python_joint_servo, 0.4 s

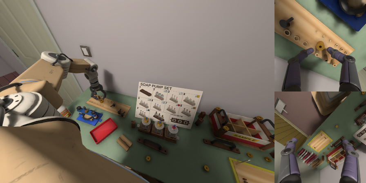R joints 157 46 -124 129 -78 43 104, 282 -314 356, 0 0 -100, 50 87 0, 126, tips 0 -74 146, 0 74 147. L joints 92 67 -125 58 -60 17 49, 326 634 57, 0 0 -100, -81 59 0, 37, tips 0 27 146, 0 -26 146. Torso joints 469. Base. Head 38 42. Camera 89 52 626, 59 45 -67, 61 -79 0
right.servo_j([2.737, 0.806, -2.160, 2.253, -1.360, 0.749, 1.819])
right.gripper.move(0.126)
right.move_thumb(0.000, -0.074, 0.146)
right.move_index(0.000, 0.074, 0.147)
left.servo_j([1.613, 1.177, -2.188, 1.016, -1.041, 0.304, 0.859])
left.gripper.move(0.037)
left.move_thumb(0.000, 0.027, 0.146)
left.move_index(0.000, -0.026, 0.146)
torso.move(0.469)
base.move(0.000, 0.000, 0.000)
head.move(0.656, 0.734)

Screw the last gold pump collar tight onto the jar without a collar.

left.servo_j([1.528, 1.146, -2.176, 0.967, -0.978, 0.331, 0.888])
